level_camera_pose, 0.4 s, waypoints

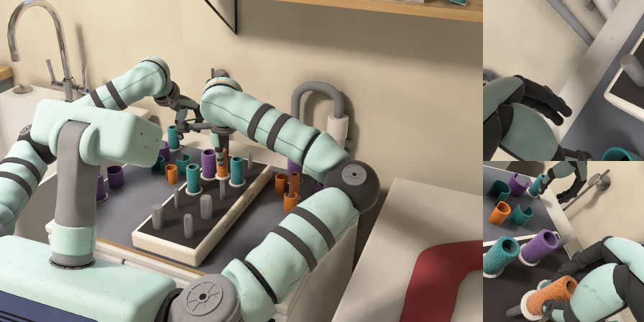R -50 581 1010, 1 100 0, 2 0 100, 16, tips 13 25 104, 18 54 105, 3 54 104. L -138 622 1216, -1 100 1, -66 0 -75, 42, tips 12 -12 105, 18 -66 105, 4 -66 106. Base. Camera 1591, 0 50 86, 100 1 0
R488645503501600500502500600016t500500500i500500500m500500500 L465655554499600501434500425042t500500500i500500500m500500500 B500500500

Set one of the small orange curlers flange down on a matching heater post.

R488645503500600500501500600001t502517495i499487496m501495499 L455657575500600501456501410041t500499500
